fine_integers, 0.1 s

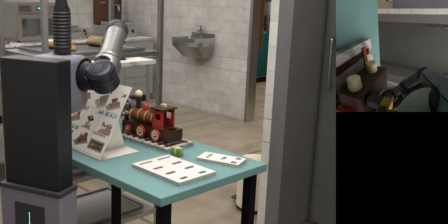R 443 -50 103, -23 -62 -75, 94 -35 0, 5, tips 13 27 105, 13 51 105, 6 38 56, -9 35 50. Base. Camera -1501 -1121 615, 89 40 -22, 41 -91 2
44266,-5014,10341,21476,14977,-8078,521,1302,2666,10462,1295,5140,10514,569,3753,5566,-857,3481,4997,0,0,0

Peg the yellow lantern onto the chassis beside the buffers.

44337,-5053,9887,21440,14884,-7997,0,1393,3255,10307,1408,4593,10317,567,3752,5556,-854,3483,4989,-19,0,1
